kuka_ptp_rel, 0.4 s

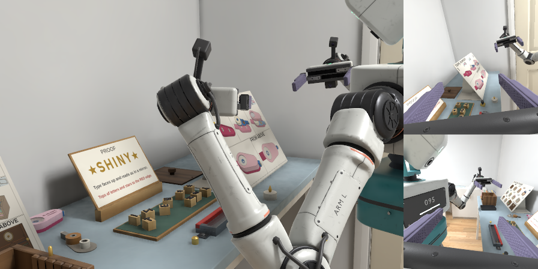R joints 52 36 -17 105 -46 89 -33, 346 -77 314, -36 92 -17, 93 35 -12, 128. L joints -9 45 69 120 -51 89 -31, 317 352 304, 60 -79 -10, -80 -60 -3, 128. Torso joints 297. Base. Camera -316 942 391, 74 -65 -18, -66 -75 -3

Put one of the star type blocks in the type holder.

R: PTP_REL {A1 0.05, A2 -0.04, A3 -0.07, A4 -0.05, A5 -0.04, A6 -0.01, A7 0.00}
L: PTP_REL {A1 0.00, A2 0.00, A3 -0.05, A4 -0.08, A5 -0.02, A6 0.01, A7 -0.06}
SET_base({forward 2.2, left 0.0, turn_left 1.18})
